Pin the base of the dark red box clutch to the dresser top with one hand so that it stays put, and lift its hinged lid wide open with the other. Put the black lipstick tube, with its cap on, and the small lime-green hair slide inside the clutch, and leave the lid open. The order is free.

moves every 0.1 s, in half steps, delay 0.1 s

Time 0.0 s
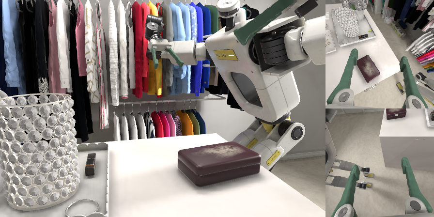C512 R509516540535567435411502454124e488495656 L545494397426562527533499594124e665475408

hold
R500500500500500500495
R503502492e500498498 L500502500500500498500
R506508478498502500484e500494498 L498508498498498496500
R510518453494506497500e497506488 L495518494499494490500
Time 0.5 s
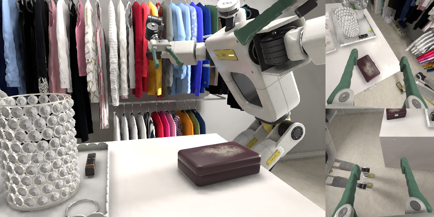C512 R510517538535567435411502455111e488495656 L545495396427563526533499594124e665475408

R516528427488510497476e491530467 L493530489498492482500
R522536404486512497500e487548445 L489544487496488474500
R528540388484514497500 L485554485495484467500
R528540386482514496482 L485558485495484467500e440474475
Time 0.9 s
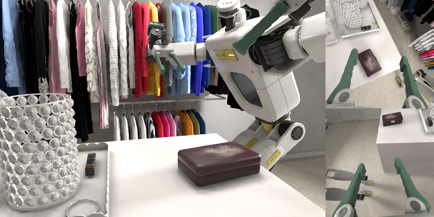C512 R514524519531560427408501462087e485503644 L542503394437576519524496597124e657468406

R527538396482512496500 L489558485497484468500e436488470
R525536400484512497473 L491556485497482470500e440490475
R525540396484514497500 L495564488497478470500e453468492
R528544388484514497479 L499574492496474472500e460458501
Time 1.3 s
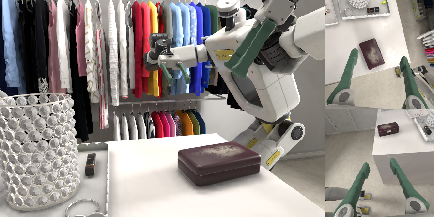C512 R520532496526551418405499469053e485516629 L541516391455589509510494599124e645464401

R530548382484514497500 L504582496498470474500e465452507
R531550378484514497483 L508588497498466476500e467446513
R531554378486512499500 L514592497498464478500e463466505
R528556380486512499484 L514592501500466480500e461494491
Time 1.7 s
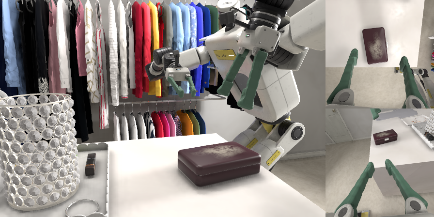C512 R526543471520542411403499477028e491530609 L542535390472596499484497599124e636454402

R528556380488512497500 L510586503499470486500e461514483
R530558380488512497488 L508578501499474488500e466522481
R530558384488512499500 L506562501499482492500
R528558390488510499497 L504548500501488494500
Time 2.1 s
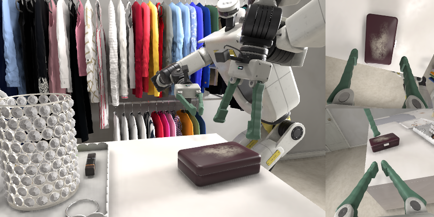C512 R532555445514534407401500485008e503542590 L544552390482598494466499594124e628458399

R522552406490508499500 L502528500
R516548427494506499500 L500516500
R510538455496504500500 L500506500
R504524476 L500502500
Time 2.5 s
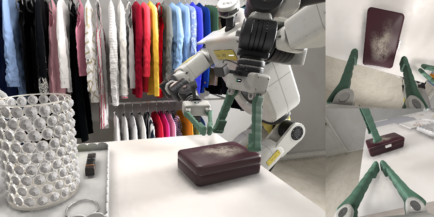C512 R536565429511530405401500488003e514547578 L544556390484598494463499593124e627460398

R501514490
R500504496500502500500
hold
hold
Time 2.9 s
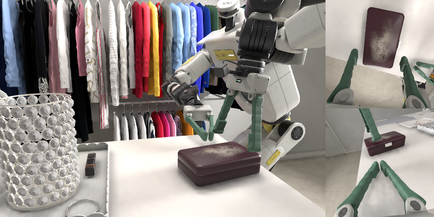C512 R536566428511530405401500489003e515548577 L544556390483598494463499593124e627460398

L500506500
L498512500
L498526498
L496534498
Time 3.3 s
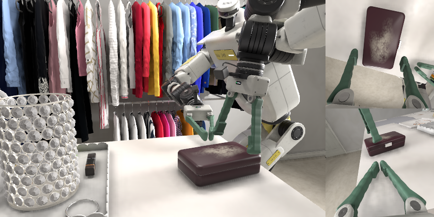C512 R536566428510529405401500489003e515548577 L544559390484598494464499593124e626462397

L496532498
L498522500500498500473
L500512500
L500504500498500500500
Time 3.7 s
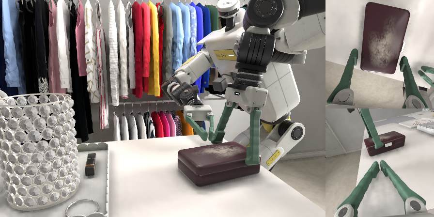C512 R536566428510530405401500489003e515548577 L543564390484598494463499593114e625464395

hold
hold
hold
L500500502
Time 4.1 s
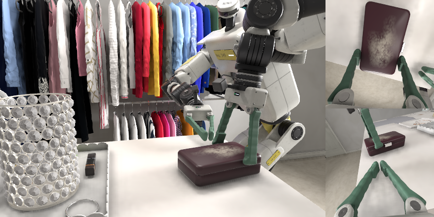C512 R536566428510530405401500489003e515548577 L543564390484598494463500593110e625464395

R500502498 L499500508500494500500
R498502496 L497500516500488500500
R501504494 L492500523500480500500
R499508490 L489500531500474498500
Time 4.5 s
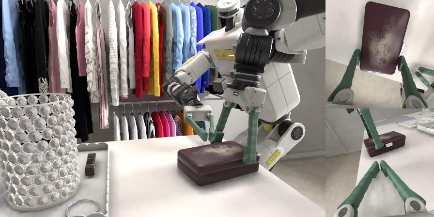C512 R536567427510529405401500489003e515547577 L543564393484598492455500589110e624465395

R499512488 L489500535500472498500
R499512486 L489500537500472500500
R501510486 L487500535500472500500
R501508488 L487500531500472500500
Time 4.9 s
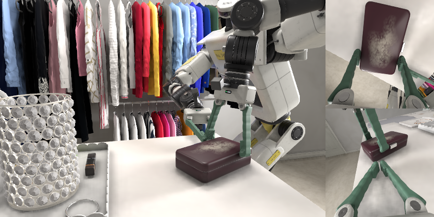C512 R536569424511529405401500489003e517547574 L540564400487598489437500577110e617461396

R499506494 L490500527500478500500
R500504496 L492500519500484500500
L497500512
hold
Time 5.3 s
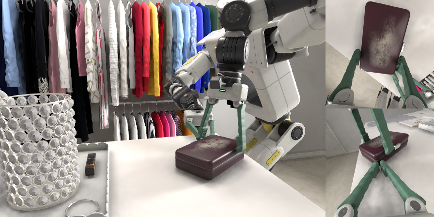C512 R536570423510529405401500489003e518547573 L539564404488598487427501569110e612458397

L498502504
hold
hold
R506500495 L498500504
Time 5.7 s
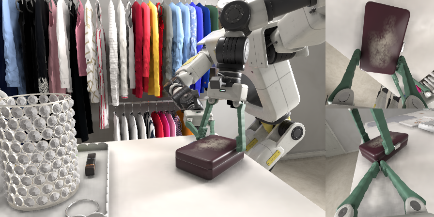C512 R536570424510529405401500489003e518547573 L539564404488598487427500569110e612458397

R509500493e501490492 L497500506
R509502489e501488488
R503502488 L500500504502500500500
L502496504506500505500
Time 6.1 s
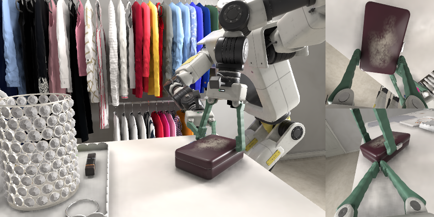C512 R537570423510529405401500489003e518546572 L538564405488598487427500568110e612458397

R501502494 L500492504509500511500
L502490504513502513500e559544487
L502492504515502513500e559540491
L502492504515502513500e556530497
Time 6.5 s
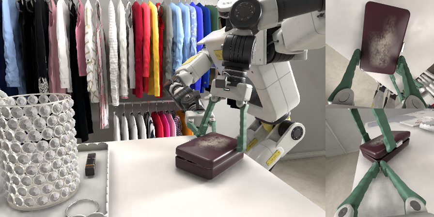C512 R537570422510529405401500489003e518546572 L539563404480598494427489568110e622465395

L499492506515502513500e552518502
L500490504515502515500e553504509
L502490504517502517500e555488517
L502488504518502520500e556478523
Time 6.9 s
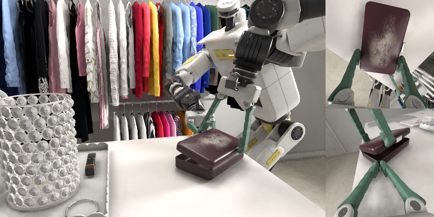C512 R537570422511529405401500489003e518546572 L539561404470595504429475566110e633466396

L504488502520502520500
L504488502522502522500
L506486501524502524500
L506488501522502524500
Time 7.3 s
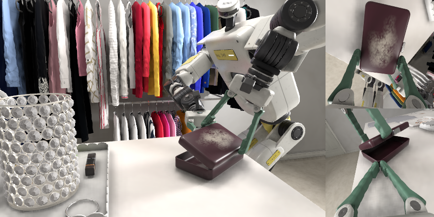C512 R537570422511529405401500489003e518546572 L540558403456588518435455561110e645463401

L504492500518502520500
R500498500500500500500 L502494502513502513510
R499490508496500500500 L500496502
R499474508492500499500 L500496502498502498500
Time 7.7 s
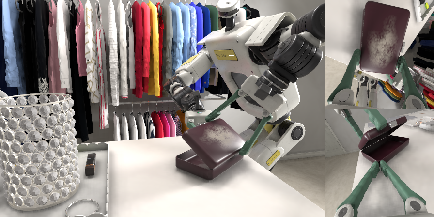C512 R537569423511528405401500489003e518546573 L541557402448581526440443556111e650463404

R500452500488500499500 L502494498485500485500
R501448490486500499500 L502496496476500476500
R501470484488500499500 L500498496474500474500
R500494480e505490484 L500498498474500474500
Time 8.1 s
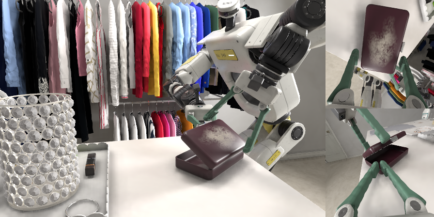C512 R537561421511520403401500489003e518546573 L542556402460591514433461563120e643461402

R502504480496500500500e504484482 L500498496476500474500e442502479
R503504484e505488484 L502498498478500476500e438512477
R501510492e505494492 L502498498480500478500
R500514496e500496496 L502498498482500480500
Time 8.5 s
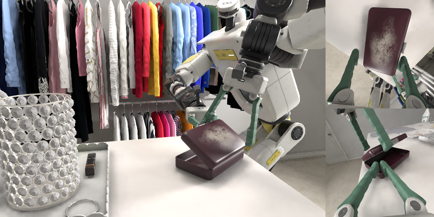C512 R538562418511518402401500489003e519544570 L542555401476597498428484568120e631461398

R500514500e500498498 L502498498482500480500
R500512502500500500500 L502496496482500480500
L502494496482500478500
L507486493478500474500
